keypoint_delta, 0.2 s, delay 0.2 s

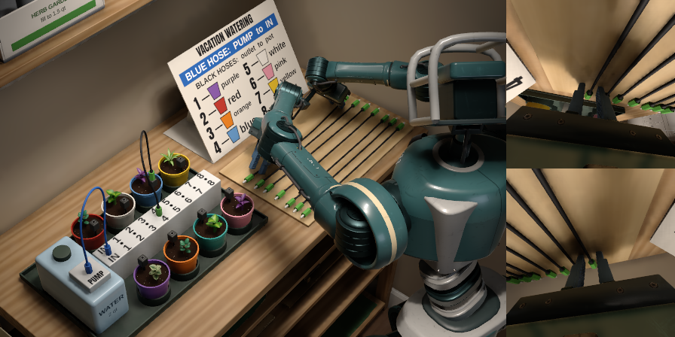R 252 1460 1800, 34 84 41, -76 -1 65, 22. L 23 1461 1527, -37 82 -44, 76 0 -65, 22. Base. Camera 1488, 0 69 72, 100 -1 0

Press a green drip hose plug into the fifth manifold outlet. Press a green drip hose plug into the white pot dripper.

R503500499501499501501499501 L501500498500499499500499499 B500500500
